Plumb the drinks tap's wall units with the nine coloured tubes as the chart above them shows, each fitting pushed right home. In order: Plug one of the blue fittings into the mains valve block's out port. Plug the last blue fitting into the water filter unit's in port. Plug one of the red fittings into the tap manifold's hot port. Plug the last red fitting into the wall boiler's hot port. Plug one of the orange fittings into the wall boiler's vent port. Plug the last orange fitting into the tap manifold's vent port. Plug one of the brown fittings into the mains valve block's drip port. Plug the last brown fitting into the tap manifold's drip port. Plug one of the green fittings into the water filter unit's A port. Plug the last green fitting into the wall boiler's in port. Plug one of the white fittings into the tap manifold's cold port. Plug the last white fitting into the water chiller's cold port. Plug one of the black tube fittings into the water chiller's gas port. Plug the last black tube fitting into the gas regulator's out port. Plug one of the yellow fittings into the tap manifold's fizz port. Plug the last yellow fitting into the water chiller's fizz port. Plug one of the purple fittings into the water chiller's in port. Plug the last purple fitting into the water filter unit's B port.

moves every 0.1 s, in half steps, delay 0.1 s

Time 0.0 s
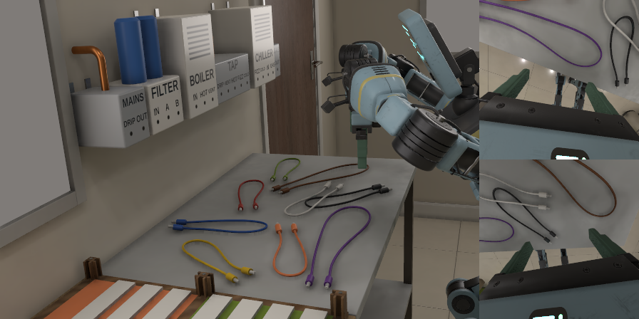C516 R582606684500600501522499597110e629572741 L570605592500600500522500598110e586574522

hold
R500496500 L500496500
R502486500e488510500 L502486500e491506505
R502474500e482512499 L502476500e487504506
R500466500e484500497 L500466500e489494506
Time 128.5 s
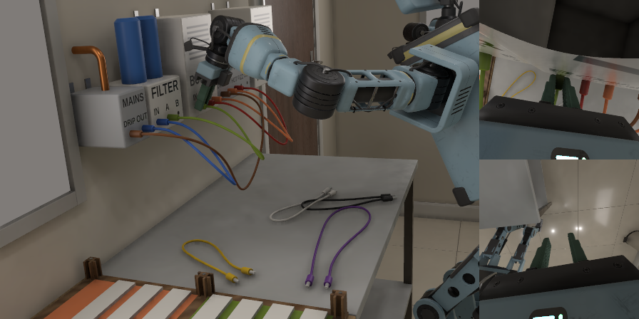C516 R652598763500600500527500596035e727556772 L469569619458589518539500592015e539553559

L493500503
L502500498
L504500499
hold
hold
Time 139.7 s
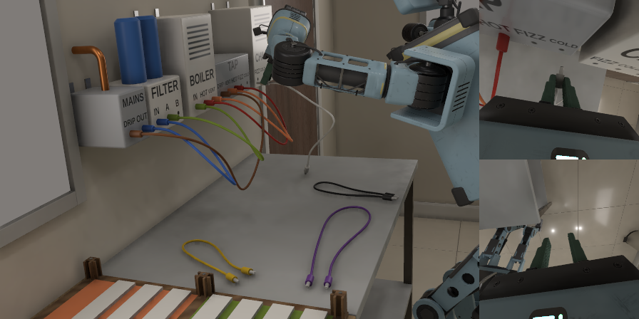C516 R651599763500600500527500596035e727556772 L514569705457589518539500592015e531545623

L498500500
hold
hold
hold
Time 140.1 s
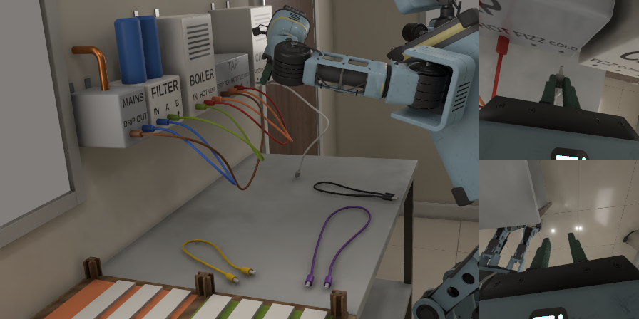C516 R651599763500600500527500596035e727556772 L514569705457589518539500592015e531545623

hold
hold
hold
hold
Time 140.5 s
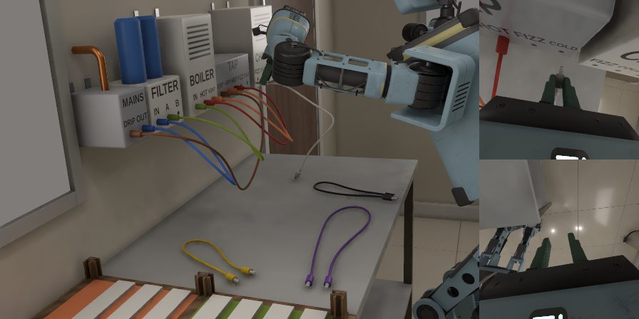C516 R651599763500600500527500596035e727556772 L514569705457589518539500592015e531545623

hold
hold
hold
hold
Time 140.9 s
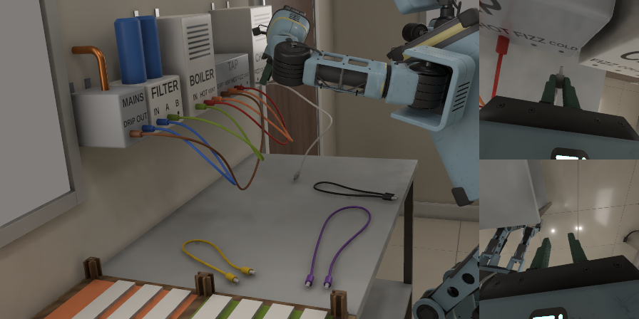C516 R651599763500600500527500596035e727556772 L514569705457589518539500592015e531545623

hold
hold
hold
hold
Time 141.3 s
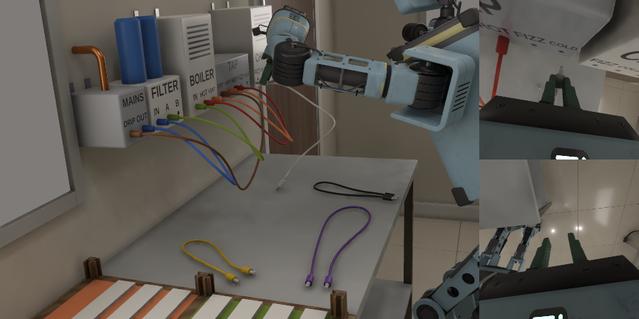C516 R651599763500600500527500596035e727556772 L514569705457589518539500592015e531545623

hold
hold
hold
hold
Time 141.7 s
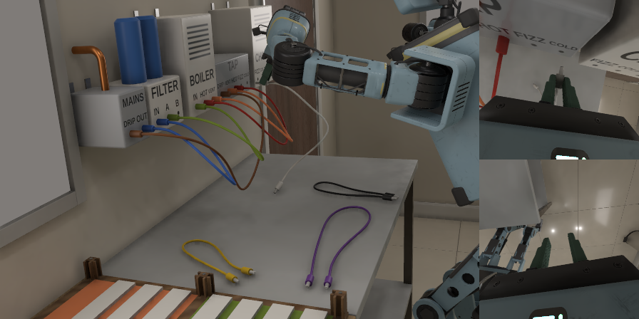C516 R651599763500600500527500596035e727556772 L514569705457589518539500592015e531545623

hold
hold
hold
hold
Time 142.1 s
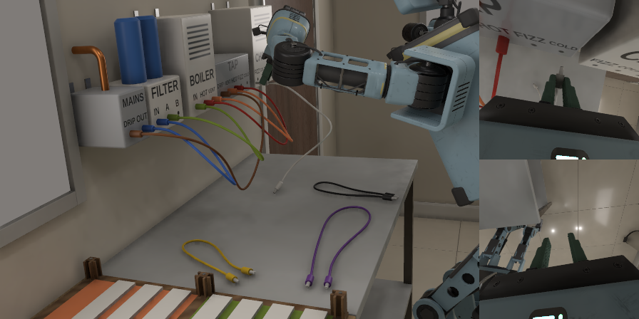C516 R651599763500600500527500596035e727556772 L514569705457589518539500592015e531545623

hold
hold
hold
hold
